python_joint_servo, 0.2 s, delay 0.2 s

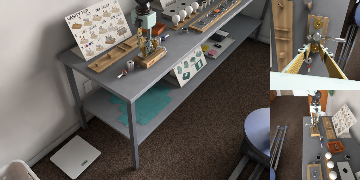R joints -31 55 74 0 51 -58, 846 491 913, 0 0 -100, -100 1 0, 41. Torso joints 151. Base. Camera -36 1519 1842, 50 -52 -69, -75 -66 -5
arm.servo_j([-0.542, 0.964, 1.290, 0.000, 0.887, -1.019])
arm.gripper.move(0.041)
torso.move(0.151)
base.move(0.000, 0.000, 0.000)

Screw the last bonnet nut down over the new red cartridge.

arm.servo_j([-0.556, 0.970, 1.274, 0.001, 0.897, -1.008])
base.move(0.000, 0.000, -0.001)
